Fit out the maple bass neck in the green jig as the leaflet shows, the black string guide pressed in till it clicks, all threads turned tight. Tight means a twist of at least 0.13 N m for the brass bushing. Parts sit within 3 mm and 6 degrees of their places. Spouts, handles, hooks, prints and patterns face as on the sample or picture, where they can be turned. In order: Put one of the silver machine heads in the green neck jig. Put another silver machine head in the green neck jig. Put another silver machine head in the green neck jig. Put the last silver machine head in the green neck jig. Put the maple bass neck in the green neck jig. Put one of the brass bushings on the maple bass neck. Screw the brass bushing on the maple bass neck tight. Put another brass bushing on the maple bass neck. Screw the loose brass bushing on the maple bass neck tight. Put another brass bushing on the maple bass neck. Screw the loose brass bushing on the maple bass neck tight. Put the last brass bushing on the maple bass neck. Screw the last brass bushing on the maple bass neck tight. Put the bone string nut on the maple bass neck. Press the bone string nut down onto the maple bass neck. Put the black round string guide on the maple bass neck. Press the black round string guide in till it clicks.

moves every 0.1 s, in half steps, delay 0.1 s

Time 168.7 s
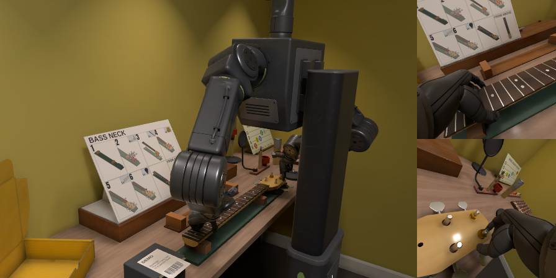C514 R589628603500600500502500600015t512521604i512561606m505537562r492534555l482533550e631559523 L503630487524590537584500446034t513492604i513429606m505462553r492464547l482465543e499554394

R510500547i500494499
R502500549
R491500531i500499500
R484500508i500501500
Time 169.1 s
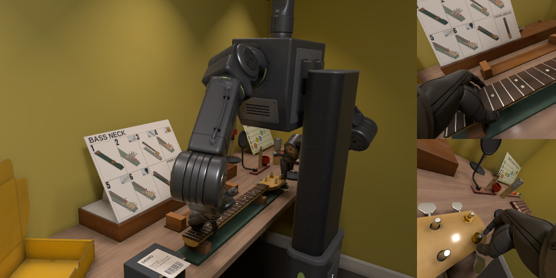C514 R590628607500600500502500600012t512521604i513556605m505537562r492534555l482533550e632559527 L503630487524590537584500446034t513492604i513429606m505462553r492464547l482465543e499554394

R478500495t501500500
R476500496i500501500
R478500502
R480500509t503502500
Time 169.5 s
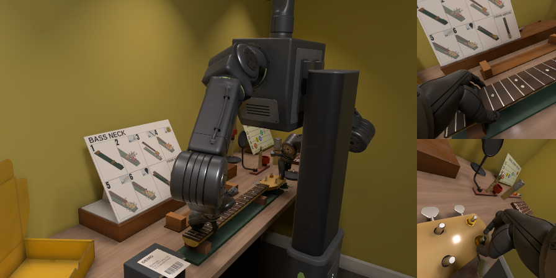C514 R587628608500600500502500600015t511519604i513557605m505537562r492534555l482533550e630561527 L503630487524590537584500446034t513492604i513429606m505462553r492464547l482465543e499554394

R482500511
R485500483t503504500e497500488
R488500454t502505500
R498500453t501505499
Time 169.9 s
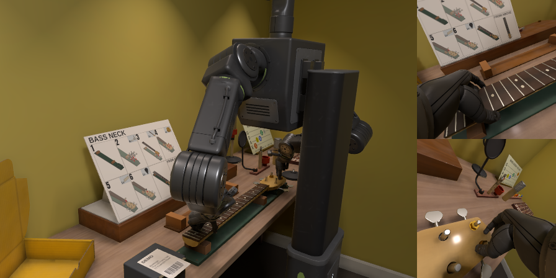C514 R585629608500600500502500600014t514520605i513557605m505537562r492534555l482533550e629562528 L503630487524590537584500446034t513492604i513429606m505462553r492464547l482465543e499554394

R509500471t500501500
R517500494t499499500
R522500505
R524502504
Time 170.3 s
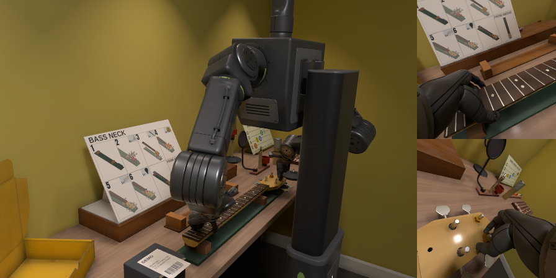C514 R585628603500600500502500600013t514522605i513559605m505537562r492534555l482533550e629561524 L503630487524590537584500446034t513492604i513429606m505462553r492464547l482465543e499554394

R524500498t499499500i499498500
R522500490i499497500
R520500489
R515500517i500495500
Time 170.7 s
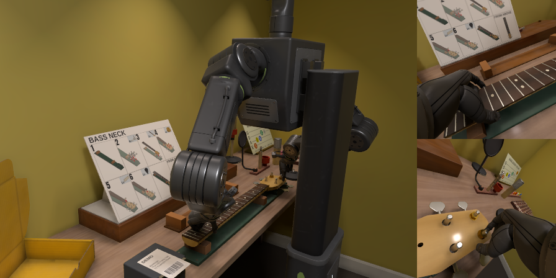C514 R589628603500600500502500600015t513521605i512561606m505537562r492534555l482533550e631559523 L503630487524590537584500446034t513492604i513429606m505462553r492464547l482465543e499554394

R512500546i500494499
R502500549
R491500531i500499500
R484500508i500502500
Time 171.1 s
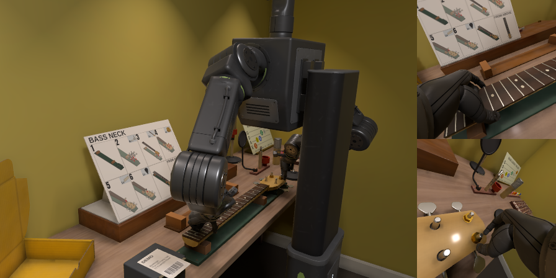C514 R590629607500600500502500600013t513521605i512556605m505537562r492534555l482533550e632559527 L503630487524590537584500446034t513492604i513429606m505462553r492464547l482465543e499554394

R478500495
R476500496
R478500502t502502500
R480500511
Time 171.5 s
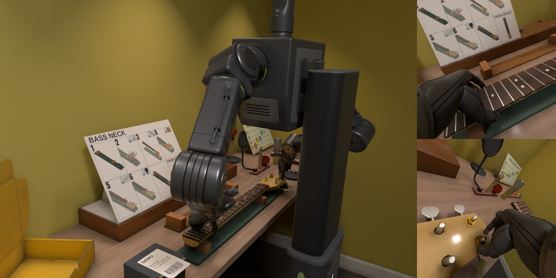C514 R588629608500600500502500600015t511520605i513557605m505537562r492534555l482533550e630561528 L503630487524590537584500446034t513492604i513429606m505462553r492464547l482465543e499554394

R482500511
R483500484t503504499e498500490
R488500454e501494463
R498500453t502505499
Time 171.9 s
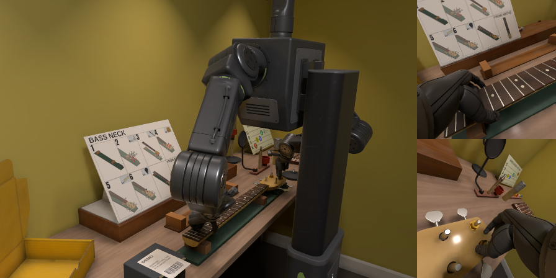C514 R585629608500600500502500600014t513520605i513557605m505537562r492534555l482533550e629562529 L503630487524590537584500446034t513492604i513429606m505462553r492464547l482465543e499554394

R509500471t500501500
R517500494t499499500
R522500505
R524500504
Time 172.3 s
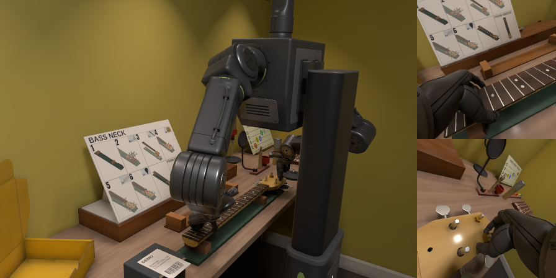C514 R585628603500600500502500600013t513522604i513559605m505537562r492534555l482533550e630561524 L503630487524590537584500446034t513492604i513429606m505462553r492464547l482465543e499554394

R524500498i499497500
R522500490
R520500489
R515500519i501495499
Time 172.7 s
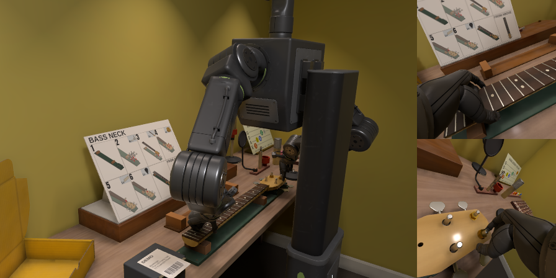C514 R589629603500600500502500600015t513521604i512561606m505537562r492534555l482533550e631559524 L503630487524590537584500446034t513492604i513429606m505462553r492464547l482465543e499554394

R512500546i501494499
R502500549
R491500529i500499500
R484500508i500502500
